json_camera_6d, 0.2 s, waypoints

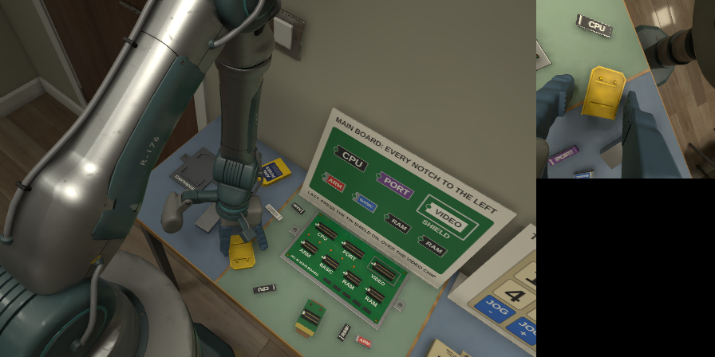R -91 157 880, -14 72 68, -97 5 -25, 71. Camera 868, 7 -55 -83
{"arm": {"position": [-0.091, 0.157, 0.880], "rotation": [0.213, 0.690, -0.692, -0.967, 0.045, -0.252], "gripper": 0.071}}

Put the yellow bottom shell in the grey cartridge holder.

{"arm": {"position": [-0.092, 0.167, 0.893], "rotation": [0.212, 0.691, -0.691, -0.967, 0.045, -0.251], "gripper": 0.071}}
